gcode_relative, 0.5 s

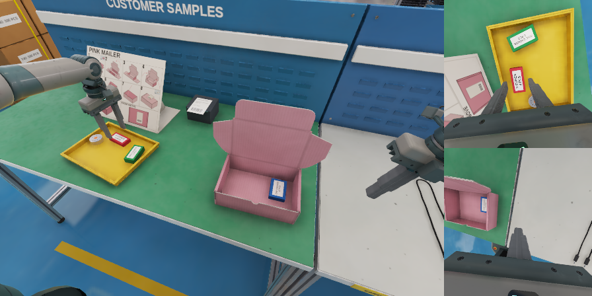R 509 -276 161, 1 26 -97, -5 -97 -26, 0. L 653 590 64, 1 0 -100, -96 28 0, 58. Base. Head 14 45. Camera 134 20 612, 68 17 -71, 24 -97 0

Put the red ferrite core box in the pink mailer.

T2 G91 G1 X4.4 Y4.1 Z-33.3
